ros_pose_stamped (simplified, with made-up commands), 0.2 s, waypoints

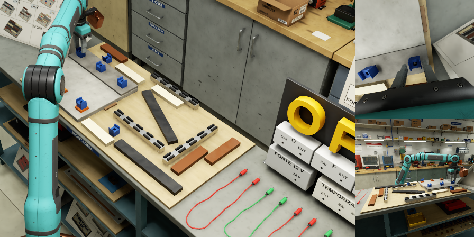R 613 625 942, 0 0 -100, -8 100 0, 39. Camera -250 -962 2119, 51 55 -66, 77 -64 5
pose: {position: {x: 0.6129, y: 0.6248, z: 0.9419}, orientation: {x: 0.040, y: -0.999, z: 0.000, w: 0.000}}
gripper: {position: 0.0392}

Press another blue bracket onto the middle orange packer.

pose: {position: {x: 0.6299, y: 0.6114, z: 0.9782}, orientation: {x: 0.040, y: -0.999, z: -0.001, w: 0.000}}
